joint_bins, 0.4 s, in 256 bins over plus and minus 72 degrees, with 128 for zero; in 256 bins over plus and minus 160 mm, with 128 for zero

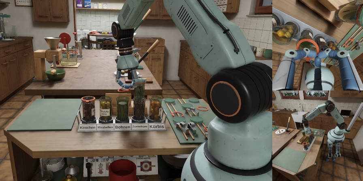R joints 85 37 87 2 62 117, 6 -532 169, -12 11 -99, -91 38 16, 4, tips 0 -12 133, 8 5 132, -7 5 132. Torso joints 268. Base. Camera 407 341 465, -42 -86 -30, -90 43 3

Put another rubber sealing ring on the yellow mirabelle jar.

110 128 124 128 135 178 0 128 128 127 129 127 128 128 128 128 128 128 128 128
